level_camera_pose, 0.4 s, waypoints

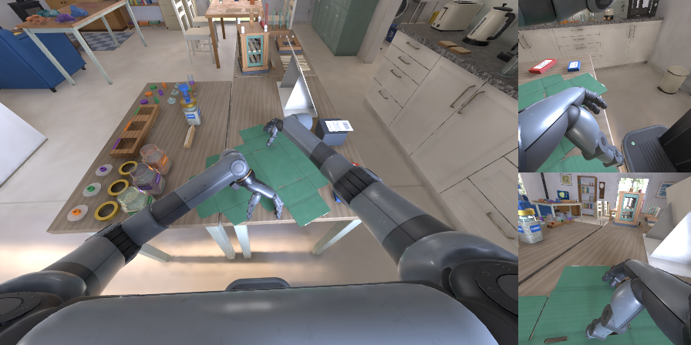R 42 579 651, -51 86 -2, -5 -1 100, 83, tips 17 -3 124, 28 96 125, 6 97 125, -17 99 121. L 16 572 241, -3 85 -53, -98 -12 -13, 83, tips 17 3 124, 28 -96 125, 6 -97 124, -17 -101 120. Base. Head -2 53. Camera 1428, 0 80 60, 100 0 0
R511645413449586498495499600083t500500500i500500500m500500500r500500500 L504643310497585447402488487083t500500500i500500500m500500500r500500500 B500500500 E500500

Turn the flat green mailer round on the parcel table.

R511645408450586490484502599083t500500501r500495501 L492643307500585447403488480083r500506501
